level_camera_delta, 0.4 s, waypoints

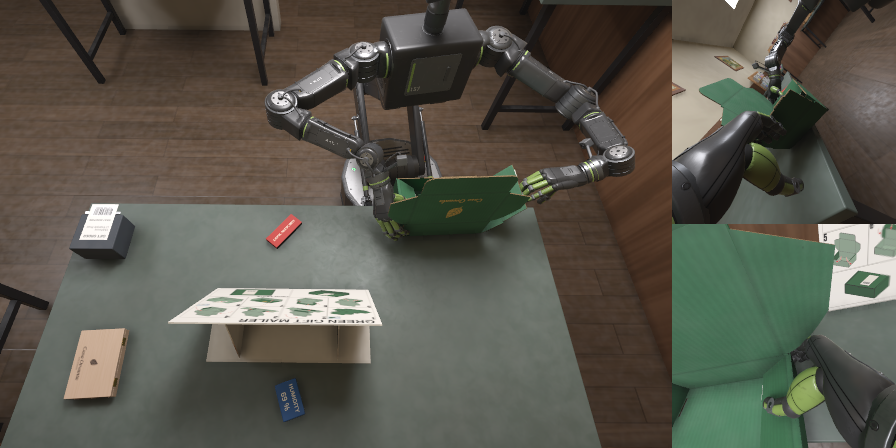R 217 932 497, 72 69 -12, -30 15 -94, 61, tips 20 8 125, 20 83 125, 5 85 125, -13 104 122, -28 79 109. L 576 894 559, -39 89 -24, 92 39 -7, 73, tips 15 -3 125, 21 -91 126, 4 -90 125, -12 -91 122, -27 -91 109. Base. Camera 1763, 1 89 46, 100 -1 0

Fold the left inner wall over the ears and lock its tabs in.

R500504500500500501485t495502500i500500500m499496500r500499500l500500500 L440465499499496485501t500500500m500500500r500500500l499497499 B500500500
